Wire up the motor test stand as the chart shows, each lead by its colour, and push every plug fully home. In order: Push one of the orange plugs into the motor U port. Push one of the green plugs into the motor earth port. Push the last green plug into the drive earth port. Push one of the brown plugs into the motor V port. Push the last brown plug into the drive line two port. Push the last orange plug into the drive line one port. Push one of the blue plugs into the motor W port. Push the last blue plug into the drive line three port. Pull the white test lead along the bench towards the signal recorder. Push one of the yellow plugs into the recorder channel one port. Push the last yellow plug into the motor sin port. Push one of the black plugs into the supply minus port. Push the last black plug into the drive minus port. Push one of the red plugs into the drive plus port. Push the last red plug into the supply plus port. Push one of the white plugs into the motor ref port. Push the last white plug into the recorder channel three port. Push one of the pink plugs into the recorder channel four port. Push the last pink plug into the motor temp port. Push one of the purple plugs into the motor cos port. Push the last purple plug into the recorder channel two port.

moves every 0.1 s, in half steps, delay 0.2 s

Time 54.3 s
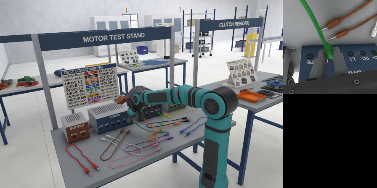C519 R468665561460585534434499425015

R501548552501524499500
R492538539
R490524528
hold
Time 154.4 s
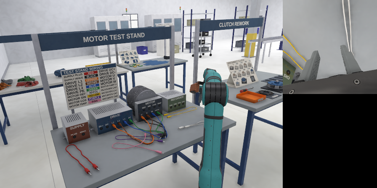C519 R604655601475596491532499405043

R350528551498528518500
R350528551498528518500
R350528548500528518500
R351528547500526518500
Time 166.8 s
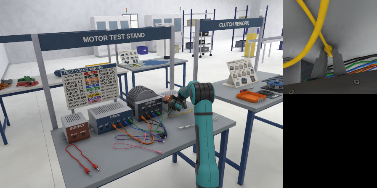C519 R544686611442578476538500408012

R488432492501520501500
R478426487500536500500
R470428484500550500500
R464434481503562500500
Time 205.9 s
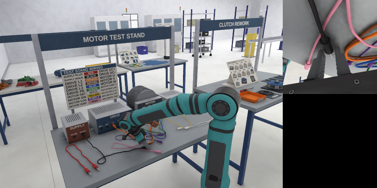C519 R499685510549587513475500597020

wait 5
R500498497
R495498497
R490498495
R488498495
R486498494
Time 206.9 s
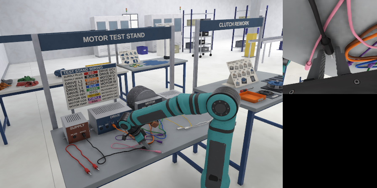C519 R499685509548587513475500597020

R486498494
R488500495
R488500495
R488500495
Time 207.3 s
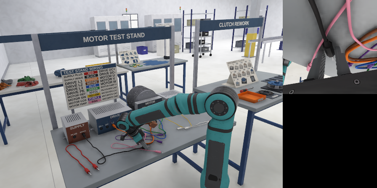C519 R496685509548587513475500597020

R489498497
hold
hold
R501498499500500500480
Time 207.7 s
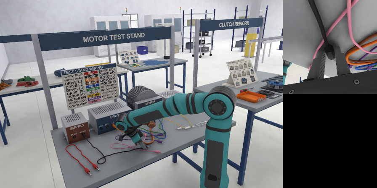C519 R494686508549586513475500597020

hold
hold
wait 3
R503484500
R501468501
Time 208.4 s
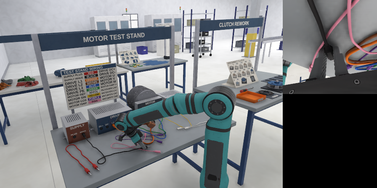C519 R493686508549586513475500597015

R496444504500492500500
R490428509500480500500
R478420517500464500500
R466420525500448500500
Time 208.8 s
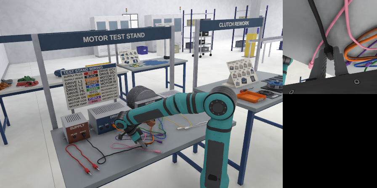C519 R493682508548587513474500597015

R454430533500438500500
R444442539501432501500
R434462546501430501500
R428478551501428501500
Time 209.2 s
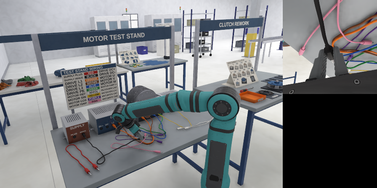C519 R488669512544586524451501587015

R422490554501428501500
R419496553500428503500
R417498555500428503500
R416500553500428503500
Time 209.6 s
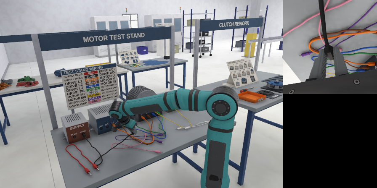C519 R478665519533587537424501565015

R416498553500428503500
R416498553500428503500
R416498553500428503500
R416500553501428504500
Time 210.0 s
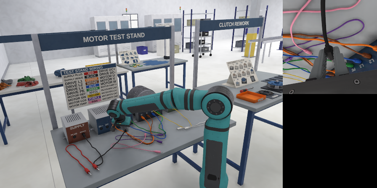C519 R463665529513587547403501525015

R418506552501428504500
R421514549500430503500
R428528548500436503500
R433538549500444503500
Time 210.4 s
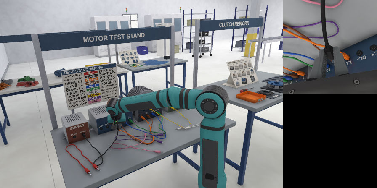C519 R449665538493587548401501484015

R448546549500460503500
R459548547500476503500
R472540538
R484526527
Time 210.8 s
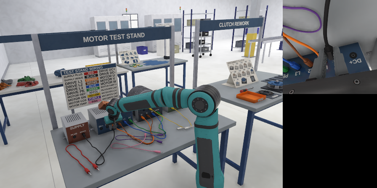C519 R438670546478587543412501453015

R492512515501498501500
hold
hold
hold
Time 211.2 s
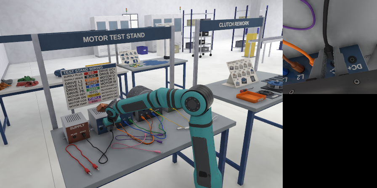C519 R434676551475587542414500449015

R503498500500500500505
R500498503
R497498505
R494498508500498500500
R494498511
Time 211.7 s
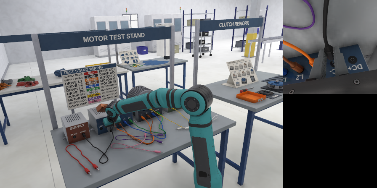C519 R433677552475587542414500449016

R494496514
R494496514500500500500
R495498512
R495498512
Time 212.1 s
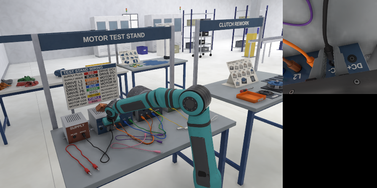C519 R432676554475587542414500448016

R495498512
R495498512
R494498514
R492498515
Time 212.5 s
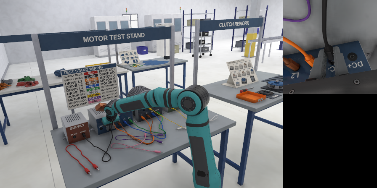C519 R431676556475587542414500448016

R494498514
R494498514
R491498516
R490498519
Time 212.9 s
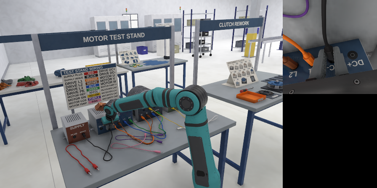C519 R430676557475588541414500448016

R489498518
R491498516
R494498514
hold
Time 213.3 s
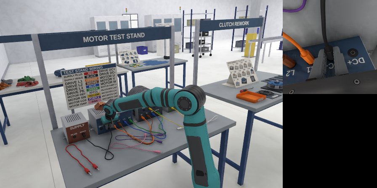C519 R428676559475588542414500448016

hold
R497498505503500500490
R500498500
R501498499500500500500
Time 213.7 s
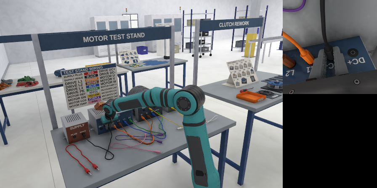C519 R428676560476588540414500449016

R501498499500500500511
hold
hold
hold
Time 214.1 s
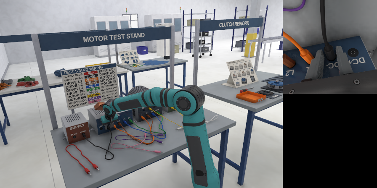C519 R428677560477588541414501449026

hold
R503496500
hold
hold
hold
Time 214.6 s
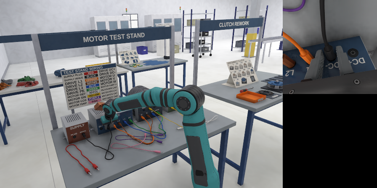C519 R428677560477588541414501449026

R505484493
R509470486500498503503
R513450472500494503500
R516440461499486501500
R510446451500470500500
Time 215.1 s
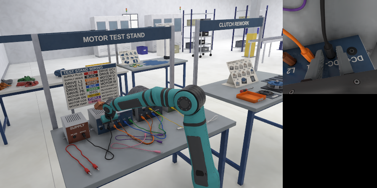C519 R429674559476588541414500448029

R502458445499454499500
R495474440499442499500
R492484437497434500500
R491490436499430501500
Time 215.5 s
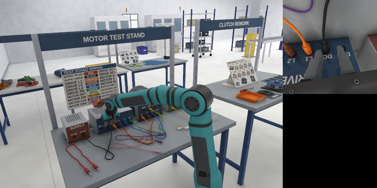C519 R430666551470588536425501434029

R491494436499428501500
R490496434499428501500
R491496433499430499500
R491496433499430499500
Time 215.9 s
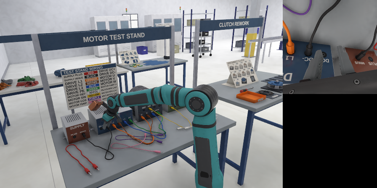C519 R428665540459589521456501410029

R492496434499430499500
R492498434497428500500
R492498434497428500500
R494498433499428499500
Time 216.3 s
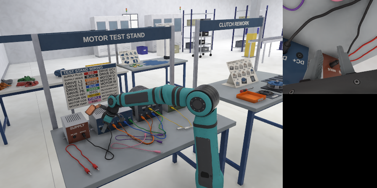C519 R426665530455589504494501400029

R494498433499428499500
R494498433499428499500
R494498433499428499500
R495498435499430499500
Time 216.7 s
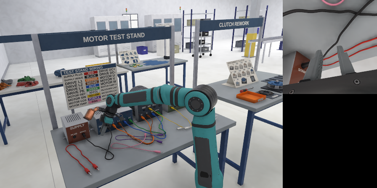C519 R425665519458590486534501406029

R497498436499430499500
R498498435500430497500
R498498435500428497500
R498496435500428497500
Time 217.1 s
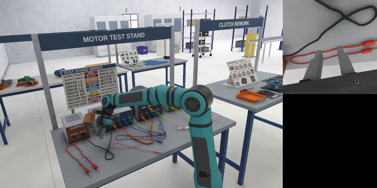C519 R424665508468590471568501427029

R497498436499428499500
R498498438499428499500
R498498438500428500500
R499498439501430499500
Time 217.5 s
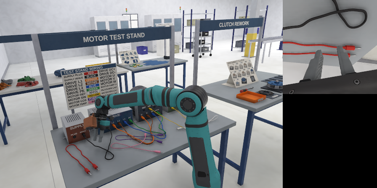C519 R423665499480591462589501455029

R499498439501430499500
R499498439501430499500
R499500439501430499500
R499506442501430499500
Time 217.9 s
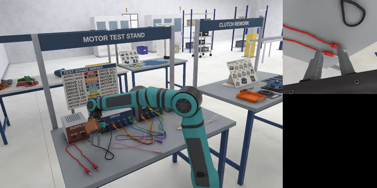C519 R423665489497591459600501494029

R500512446501430499500
R500520449500430500500
R498522453500434500500
R499520463500446500500
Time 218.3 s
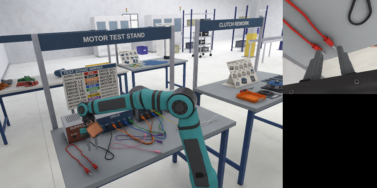C519 R422667479515591463592500538029

R502516472501460499500
R502508482500476500500
hold
hold
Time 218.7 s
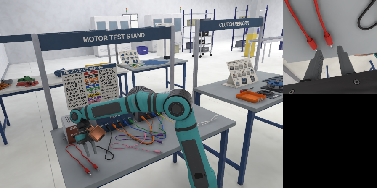C519 R422670473526592469577500564029

hold
hold
R506510495496500496500
R510524491493500493500
R514546485489502488500
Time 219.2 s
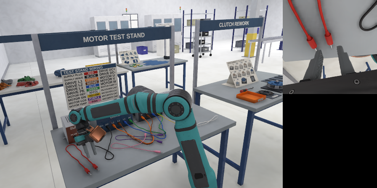C519 R421671472526591469575500566029

R517560483488502487500
R515562484
R513554488493500495500
R510538491
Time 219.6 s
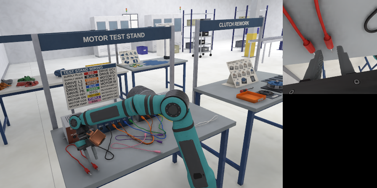C519 R423679470532588464575499566029

R506524495
hold
hold
hold
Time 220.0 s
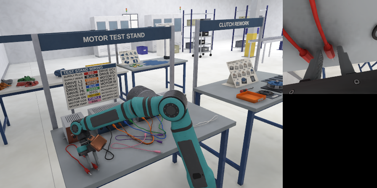C519 R424685468533586462575500566029

R503498500500500500471
hold
hold
hold
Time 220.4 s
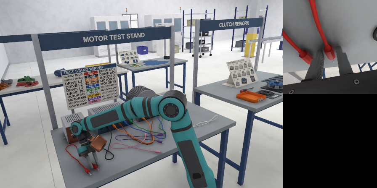C519 R424686468533586462575500566016

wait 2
R501484499501500501500
R503468500503502503500
R503448503507510505500
R504434507507520505500
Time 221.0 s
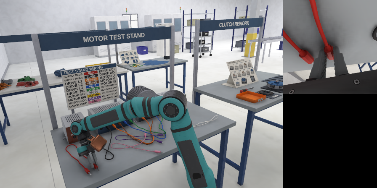C519 R424685468533587462575500566015

R502432514503536503500
R500438521499552501500
R500446527496564498500
R500448530496568498500
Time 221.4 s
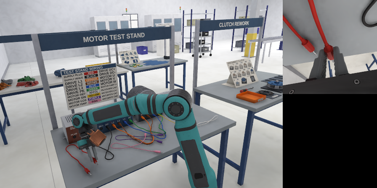C519 R425675470526588461583499555015

R500454533494570500500
R498460537496572501500
R500470543496572501500
R500480548499572501500
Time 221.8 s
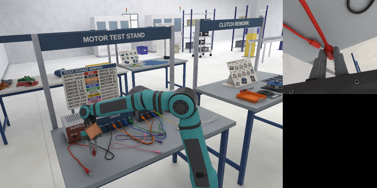C519 R424668474513587453597499525015

R501488552499572501500
R501494555501572501500
R501496558501572501500
R502496560501572501500
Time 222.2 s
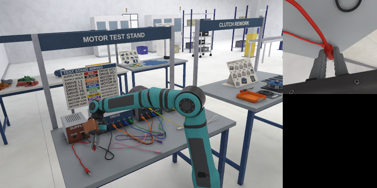C519 R424665481493586450599499484015

R502496560501572501500
R502498560501572501500
R504498561501572501500
R504496561501572501500
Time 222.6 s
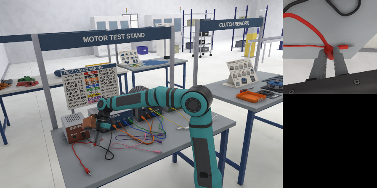C519 R423665492471586458581499442015

R504496561501572501500
R504496561503572500500
R505498563503572500500
R505498563504572502500
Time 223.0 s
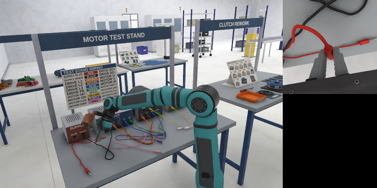C519 R424664502457586473551499414015

R505496563504572502500
R506496561504572502500
R506498561501572501500
R506498561501572501500
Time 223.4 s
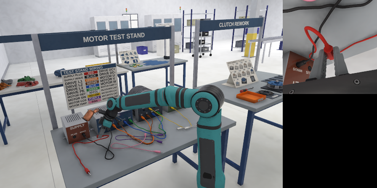C519 R424665513450586493513499401015

R506496561503572500500
R506496561503572500500
R508500560503572500500
R509506559503572500500
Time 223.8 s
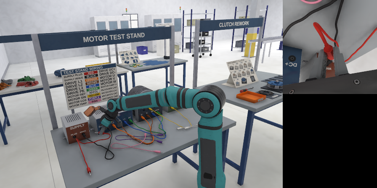C519 R425665522450586511477499403015

R509514556503572500500
R508520554504570499500
R504528553504566499500
R500532554504558499500
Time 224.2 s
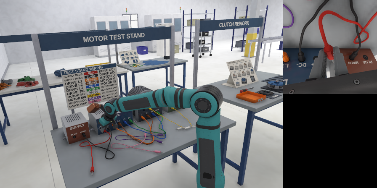C519 R426666533460586532436499423015

R491540553501542499500
R486542550501524499500
R485534540501512499500
R487524528
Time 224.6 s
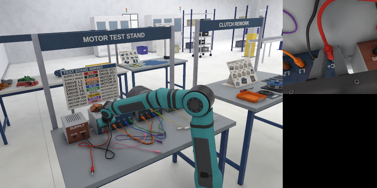C519 R425672541472586543416500446015

hold
hold
R501498501
hold
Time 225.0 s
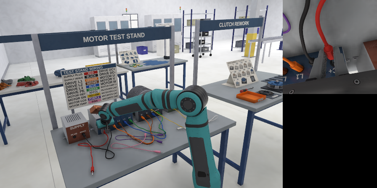C519 R423677546474586544414501449015

hold
R500498503500500500505
R497498505
R495498510499502501500
R495498510
R495498512
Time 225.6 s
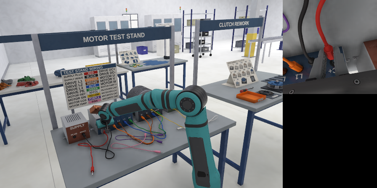C519 R423677547474586544414501449016

R495498512
R495498512
R495498512
R495498512
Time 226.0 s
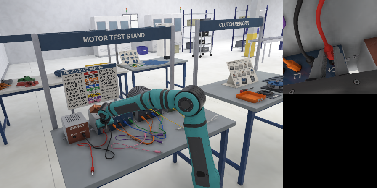C519 R421677549474586544413500450016

R495496512
R494496514
R492496515
R492496515
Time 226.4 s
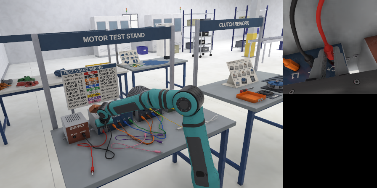C519 R421677550475586544413500450016

R492496515
R492498518
R490498519
R490498519
